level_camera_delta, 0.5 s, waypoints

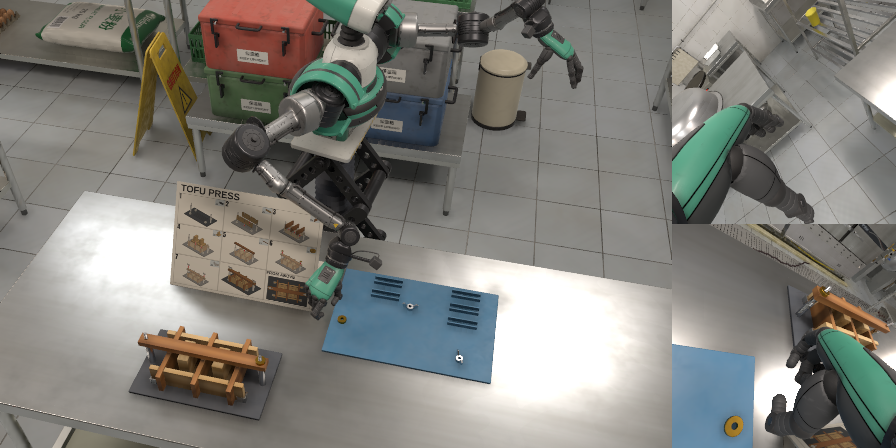R -15 1438 1181, 0 100 0, -62 0 -78, 21, tips 17 21 106, 17 72 108, 6 44 74, -10 40 66, -22 40 59. L 600 1055 1686, 0 100 0, -93 0 36, 96, tips 15 12 123, 21 -106 124, 4 -106 125, -13 -107 122, -28 -104 102. Base. Camera 2330, 0 69 72, 100 -1 0

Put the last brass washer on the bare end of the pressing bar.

R538562536500485500499t500500500i500500500m500500499r500500500l501500500 L500500500 B500500500
